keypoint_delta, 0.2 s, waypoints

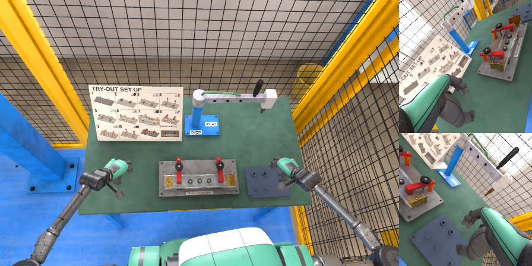R 438 1167 394, 0 100 0, -33 0 94, 45, tips 15 17 124, 24 77 125, 6 77 125, -10 40 66, -21 39 60. L -223 1167 361, 0 100 0, -53 0 -85, 43, tips 16 -18 124, 24 -76 126, 6 -76 125, -10 -40 66, -21 -39 59. Base. Camera 1336, 7 89 44, 100 -8 0

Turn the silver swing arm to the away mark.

done
